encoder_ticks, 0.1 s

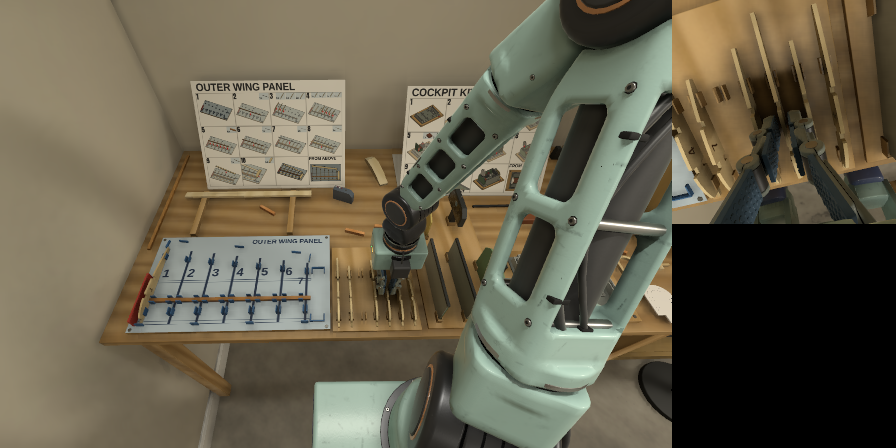R joints 24 25 28 142 -38 19 39, 326 14 892, 0 0 -100, 0 -100 0, 13. Torso joints 406. Base. Head -1 52. Camera -5 134 1536, 62 -1 -78, -1 -100 0
2318,2338,2372,3663,1612,2268,2490,13,406,0,0,2048,2042,2634

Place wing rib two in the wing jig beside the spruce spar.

2318,2338,2372,3663,1612,2268,2490,0,406,0,0,2048,2042,2634
